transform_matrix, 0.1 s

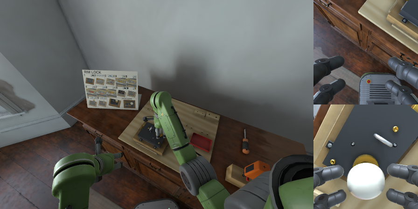R 479 -72 1069, 0 0 -100, 100 0 0, 53, tips 18 -34 134, 18 35 133, -18 35 133, -18 -34 133. L 311 170 1151, 42 0 -91, 0 -100 0, 58, tips 18 37 147, 18 -37 147, -18 -37 147, -18 37 147. Base. Camera 111 -9 1694, 68 -8 -73, -12 -99 0
right matrix: 0.003 1.000 0.001 0.479 1.000 -0.003 0.002 -0.072 0.002 0.001 -1.000 1.069; gripper: 0.053; thumb: 0.018 -0.034 0.134; index: 0.018 0.035 0.133; middle: -0.018 0.035 0.133; ring: -0.018 -0.034 0.133
left matrix: 0.906 -0.005 0.422 0.311 -0.004 -1.000 -0.002 0.170 0.422 0.000 -0.906 1.151; gripper: 0.058; thumb: 0.018 0.037 0.147; index: 0.018 -0.037 0.147; middle: -0.018 -0.037 0.147; ring: -0.018 0.037 0.147
base: 0.000 0.000 0.000

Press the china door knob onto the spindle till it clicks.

right matrix: 0.003 1.000 0.013 0.473 1.000 -0.003 0.004 -0.075 0.004 0.013 -1.000 1.088; index: 0.018 0.034 0.134; middle: -0.018 0.035 0.134; ring: -0.018 -0.034 0.134
left matrix: 0.906 -0.005 0.423 0.311 -0.005 -1.000 -0.001 0.170 0.423 -0.001 -0.906 1.151; index: 0.018 -0.037 0.146; ring: -0.018 0.038 0.147
